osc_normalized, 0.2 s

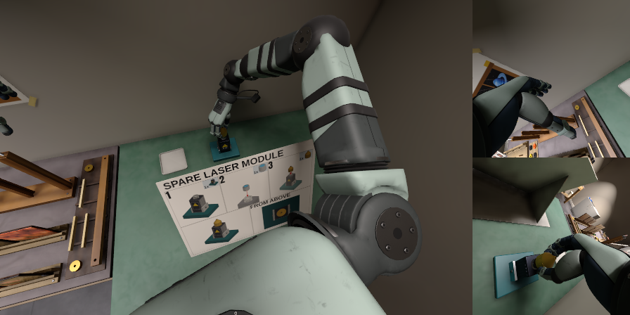R 509 -191 129, -2 0 -100, -41 91 1, 22, tips 13 21 104, 20 57 105, 5 55 105, -9 36 47. L 525 212 426, 0 0 -100, -100 0 0, 81, tips 13 10 103, 18 -89 104, 3 -89 105, -11 -90 102. Base. Head -29 60. Camera 114 -33 685, 43 -24 -87, -48 -88 0

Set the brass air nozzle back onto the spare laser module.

[-0.002, 0.003, -0.053, 0.008, -0.013, -0.013, 0.82, 0.000, 0.000, 0.000, 0.000, 0.000, 0.000, 0.000, 0.000, 0.000, 0.000, 0.000, 0.000, 0.000, 0.000, 0.000, 0.000, 0.000, 0.000, -1.00, 0.000, 0.000, 0.000, 0.000, 0.000, 0.000, 0.000, 0.000, 0.000, 0.000, 0.000, 0.000, 0.000, 0.000, 0.000, 0.000, 0.000]
